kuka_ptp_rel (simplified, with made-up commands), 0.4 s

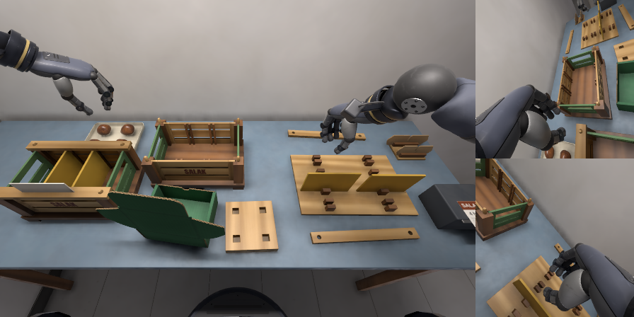R joints 78 67 -72 123 71 -72 39, 483 -238 217, -9 -2 -100, 95 31 -9, 28, tips 15 25 124, 21 68 125, 4 68 125, -12 69 122, -27 72 110. L joints 72 66 -52 90 104 -81 -34, 540 341 285, 0 0 -100, -54 84 -1, 24, tips 15 -27 124, 21 -67 126, 4 -66 125, -12 -67 122, -27 -69 109. Torso joints 682. Base. Head 0 52. Camera 125 0 607, 62 0 -78, 0 -100 0

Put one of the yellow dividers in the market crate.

R: PTP_REL {A1 -8.35, A2 4.74, A3 -7.53, A4 2.43, A5 -16.71, A6 6.86, A7 14.94}
R: GRIP(28.6)
L: PTP_REL {A1 0.22, A2 -0.02, A3 0.06, A4 -0.09, A5 0.06, A6 -0.24, A7 0.05}
L: GRIP(24.1)
SET_torso({t1 -1.9})
